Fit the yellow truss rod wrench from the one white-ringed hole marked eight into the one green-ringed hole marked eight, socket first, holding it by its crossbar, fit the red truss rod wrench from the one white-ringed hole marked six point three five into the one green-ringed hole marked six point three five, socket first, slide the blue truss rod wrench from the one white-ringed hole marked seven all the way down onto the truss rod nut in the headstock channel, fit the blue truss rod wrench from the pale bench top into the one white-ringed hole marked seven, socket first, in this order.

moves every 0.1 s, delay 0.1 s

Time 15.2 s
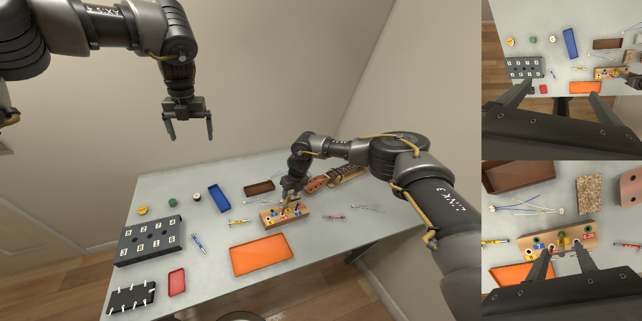C541 R557655365500600499595500531049e593560324 L460571360500600500600500502110e426496307

R499515500
R500512500
R500508500
R500505499
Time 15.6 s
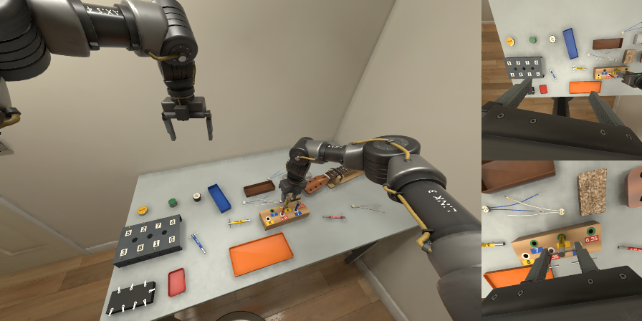C541 R557661365500600499595500531049e592563324 L460571360500600500600500502110e426496307

hold
hold
R500502500499500500500
hold
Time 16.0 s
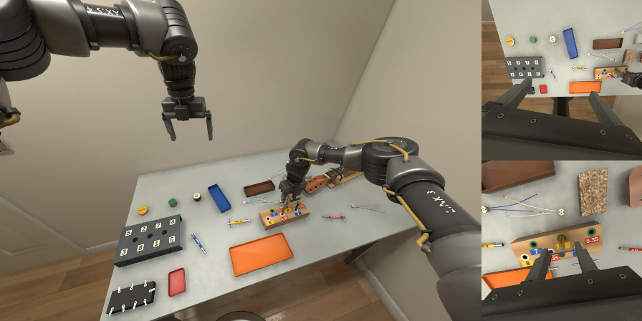C541 R557661366500600500595500531049e591563325 L460571361500600500600500502110e426496307

hold
R500502499
R500500500
hold
hold
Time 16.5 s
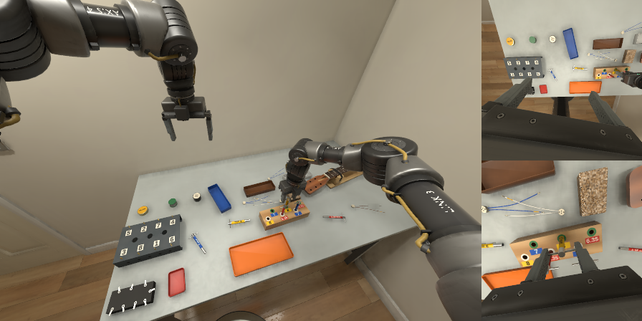C541 R557661366500600499595500531049e591563325 L460571360500600500600500502110e426496307

hold
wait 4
R500500500500500500510
hold
hold
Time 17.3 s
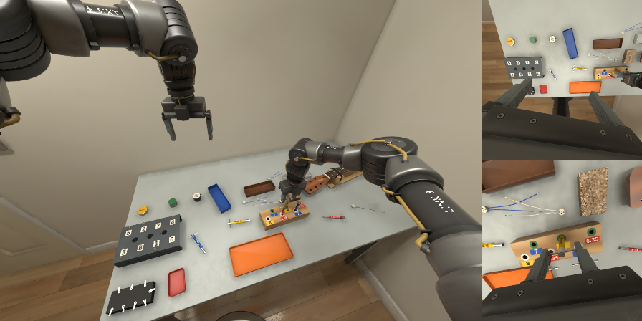C541 R557661366500600499595500531050e591563325 L460571360500600500600500502110e426496307

hold
R500499500
R500495499
R500490499500499500494
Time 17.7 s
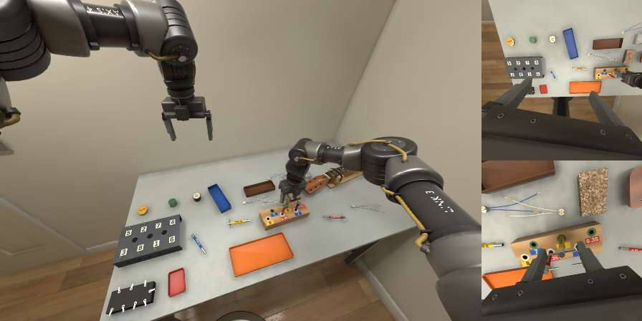C541 R557661366500600499595500531059e591563325 L460571360500600500600500502110e426496307

R499485498500496500500
R498482498500491500489
R498485497500486500500
R498490495500482500490
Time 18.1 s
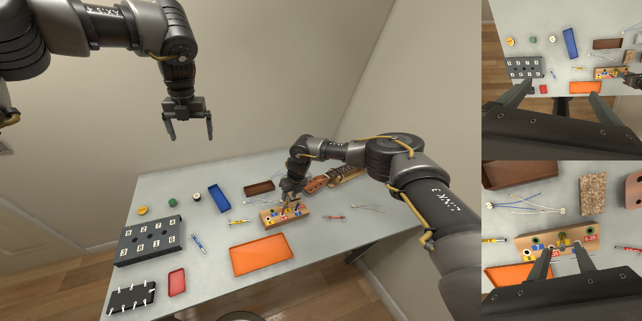C541 R556655365500600499592500539042e593558325 L460571360500600500600500502110e426496307

R497493495500480500500
R497494495500479500493
R497495495500479500500
R497495495500479500500
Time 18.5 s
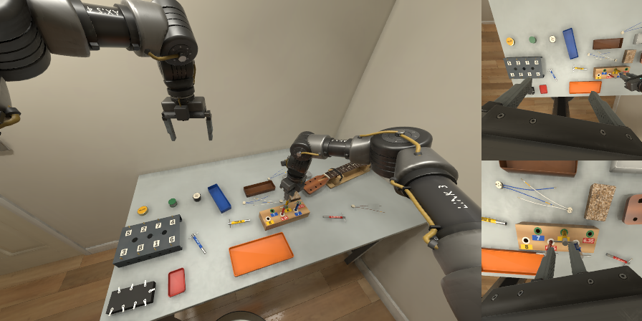C541 R555652363500600500578500563025e593555325 L460571360500600500600500502110e426496307

R496497494500479500500e499492502
R496498495500479500500e498492501
R497499495500479500500e499493501
R497499495500480500500e500495501
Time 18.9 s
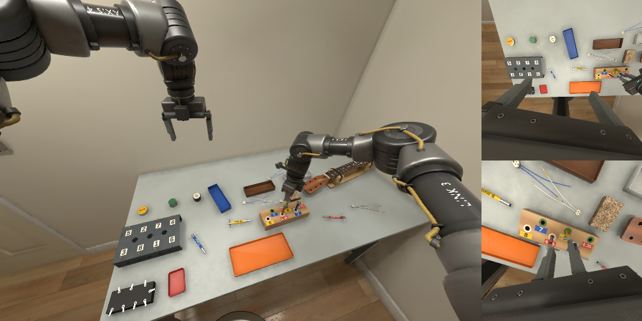C541 R554651361501600500556500583025e593552325 L460571360500600500600500502110e426496307

R497500494500480500500e500494501
R497499495500479500500
R497499495500479500500
R497500495500480500500
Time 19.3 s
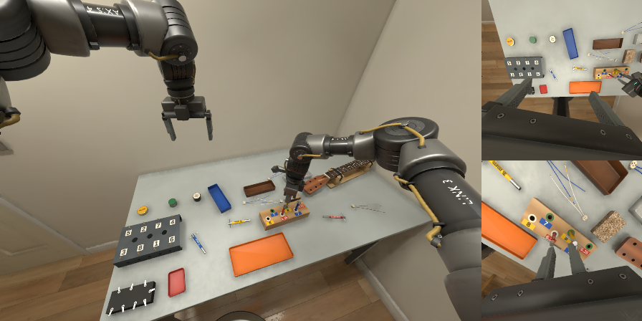C541 R553651359501600500530500595025e593550325 L460571360500600500600500502110e426496307

R497502495500480500500
R497504495500480500500
R497504495500479501500
R497505495500479501500
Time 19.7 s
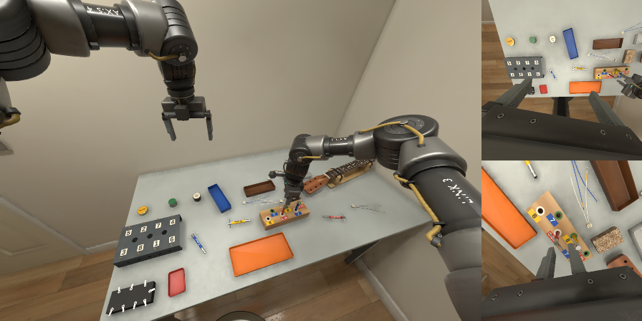C541 R552652357501600500502500600025e592549325 L460571360500600500600500502110e426496307

R497505495500480500500
R497505495500482500500
R498503496500486500500
R499502498500491500500
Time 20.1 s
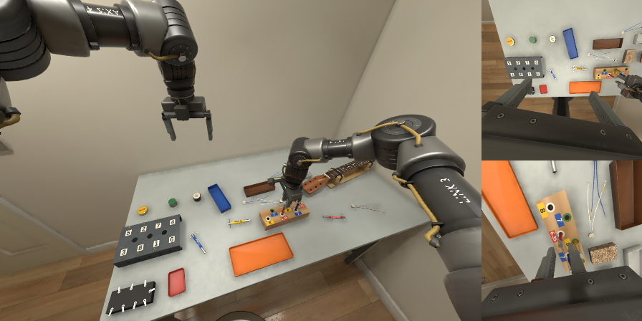C541 R551654355500600500475500597025e592550325 L460571360500600500600500502110e426496307

R499501499500495500500
hold
hold
hold
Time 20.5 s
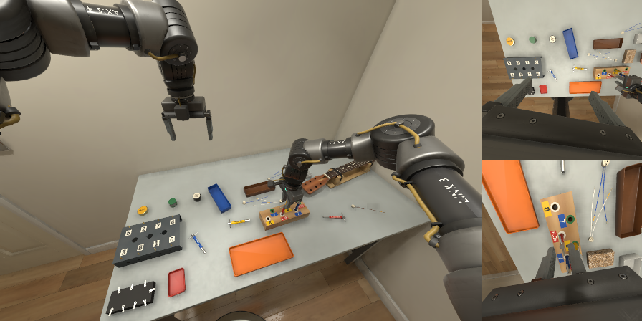C541 R550654355500600500469500595025e591549325 L460571360500600500600500502110e426496307

R500502500e498497501
R500505500e497500501
R500510500
R500515500
R500519500
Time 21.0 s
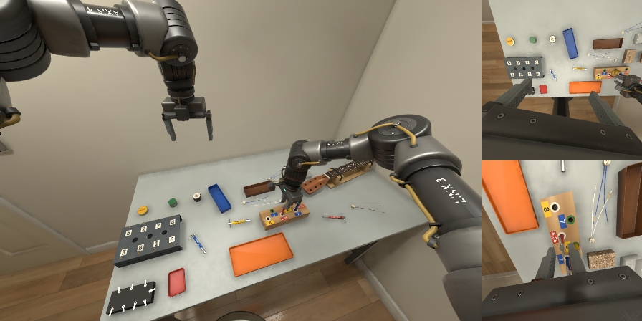C541 R550657355500600500469500595025e590551326 L460571360500600500600500502110e426496307

R501521500
R501521500
R500520500
R499519500
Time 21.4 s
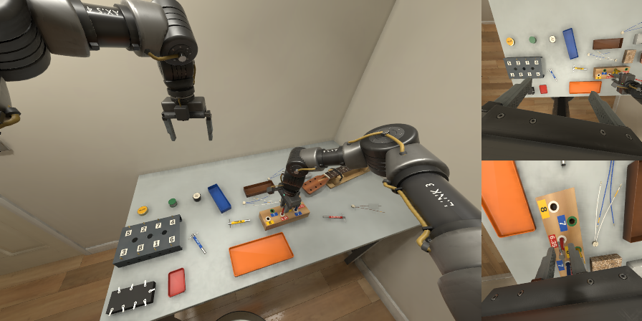C541 R550665355500600500469500595025e588558326 L460571360500600500600500502110e426496307

R500518499
R500514500
R500508500
R500504500
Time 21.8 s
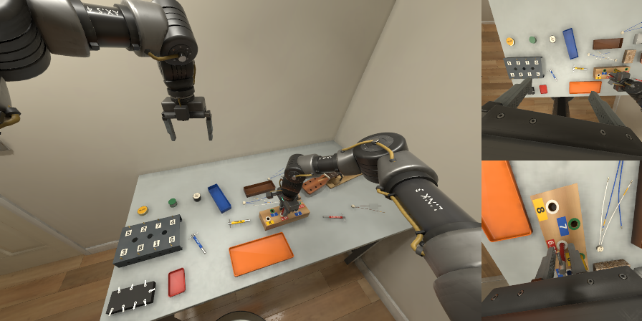C541 R550672355500600500469500595025e587562326 L460571360500600500600500502110e426496307

hold
hold
R500499500500500500475
hold
hold
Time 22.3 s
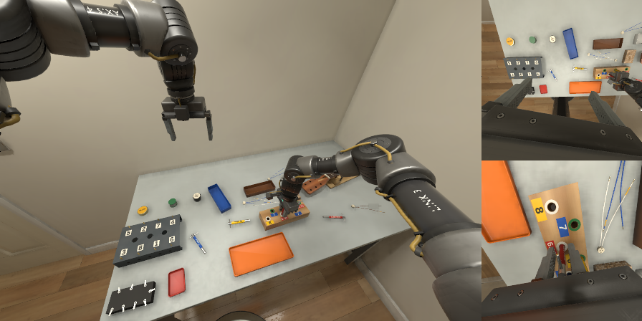C541 R550673355500600500469500595025e587563326 L460571360500600500600500502110e426496307

hold
hold
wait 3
R500495500
R500489500
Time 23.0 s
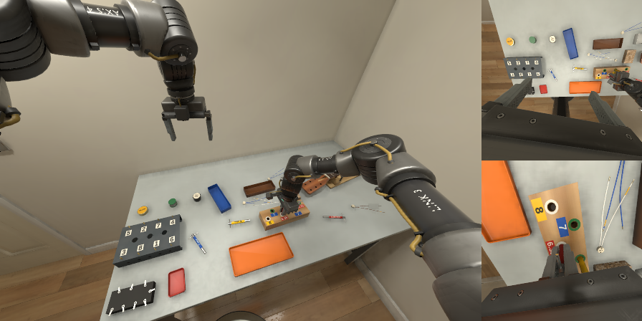C541 R550672355500600500469500595010e587562326 L460571360500600500600500502110e426496307

R500481500
R500476499
R500475500
R500476500
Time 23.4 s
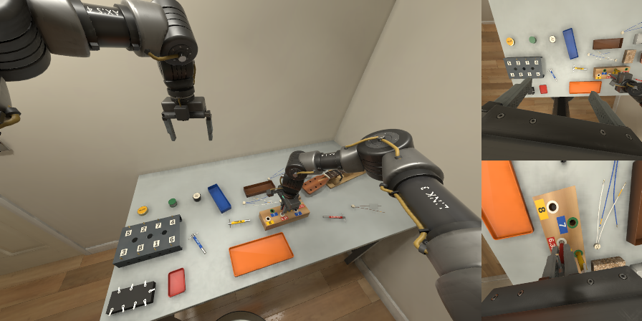C541 R550665355500600500469500595010e590556326 L460571360500600500600500502110e426496307

R503475502
R506471504
R511467507
R514464509
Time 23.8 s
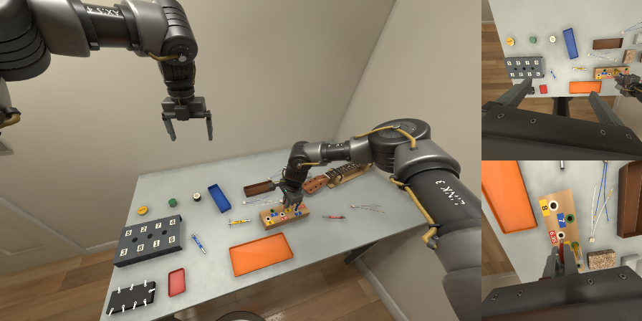C541 R552654356500600500469500595010e593549325 L460571360500600500600500502110e426496307

R521470513
R526481517
R532493521
R534502523
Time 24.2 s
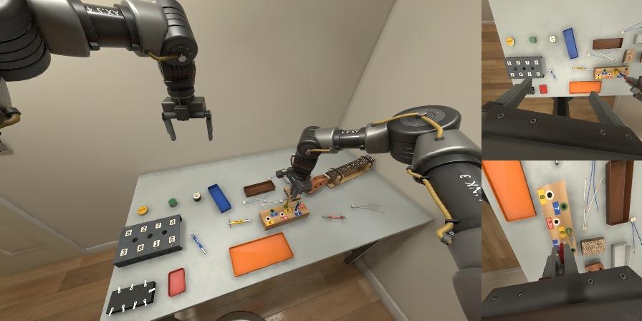C541 R561644362500600500469500595010e598543323 L460571360500600500600500502110e426496307

R529516520
R523527515e501526501
R516535510e498530503
R512537508
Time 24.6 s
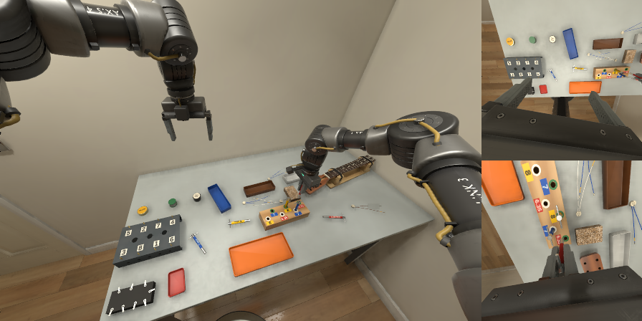C541 R572651369500600499469501595010e598551323 L460571360500600500600500502110e426496307

R508531505
R504520503
R502510501
hold
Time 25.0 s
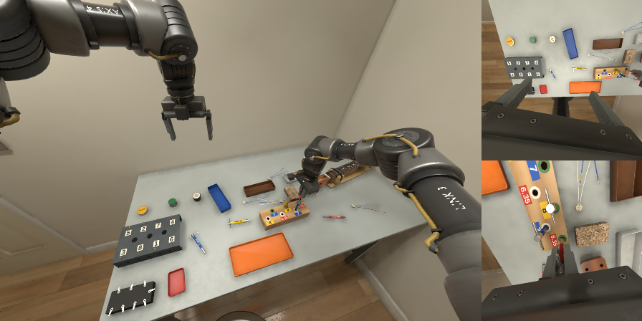C541 R575662371500600500469500595010e596558323 L460570360500600500600500502110e426496306

hold
R500499500
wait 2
R500501500
R500503500
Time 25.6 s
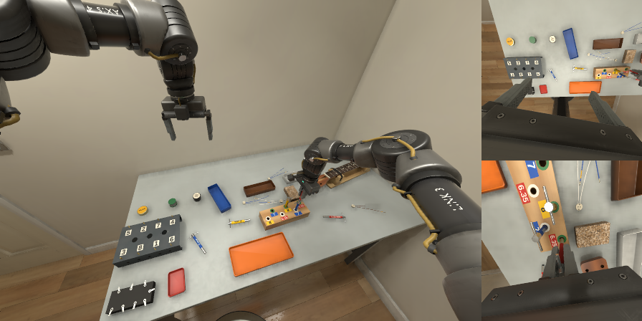C541 R575662371500600500469500595010e596558324 L460570360500600500600500502110e426496307

R500505500
R500507500
R500509500
R500512500
